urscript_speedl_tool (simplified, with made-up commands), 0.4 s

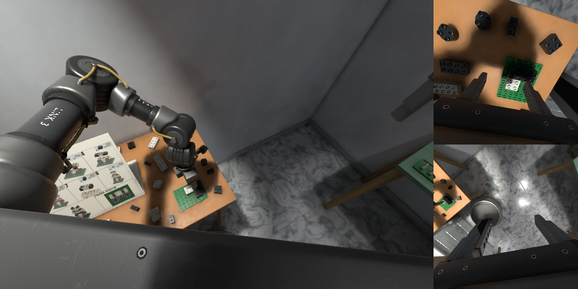R 381 216 213, 0 100 0, 100 0 8, 110. L -111 663 275, 0 100 0, 49 0 -87, 72. Camera 737, 0 83 55, 100 0 0

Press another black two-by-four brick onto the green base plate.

right: speedl(in_tool([0.000, 0.000, 0.000, 0.00, 0.00, 0.00]), a=5)
right: rq_move(0)
left: speedl(in_tool([-0.029, -0.205, 0.006, 0.00, 0.00, -0.08]), a=5)
left: rq_move(87)
